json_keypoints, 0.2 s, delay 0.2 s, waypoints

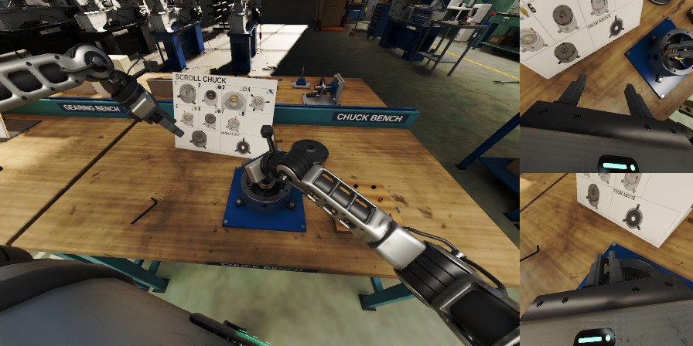R 473 186 117, 42 70 -57, 86 -51 0, 11. L 468 415 208, 40 -30 -86, -61 -80 0, 70. Base. Head 19 47. Camera 115 26 494, 65 22 -73, 32 -95 0
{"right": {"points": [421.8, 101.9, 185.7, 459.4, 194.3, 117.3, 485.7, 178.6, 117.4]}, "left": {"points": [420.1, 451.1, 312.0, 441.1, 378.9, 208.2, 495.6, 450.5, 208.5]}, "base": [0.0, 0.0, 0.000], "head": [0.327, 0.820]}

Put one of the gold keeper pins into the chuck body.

{"right": {"points": [421.8, 101.9, 173.7, 463.9, 191.6, 105.3, 481.1, 181.3, 105.4]}, "left": {"points": [420.2, 451.9, 312.7, 440.1, 379.4, 208.9, 495.2, 450.6, 208.8]}, "base": [0.1, 0.0, 0.001], "head": [0.326, 0.818]}
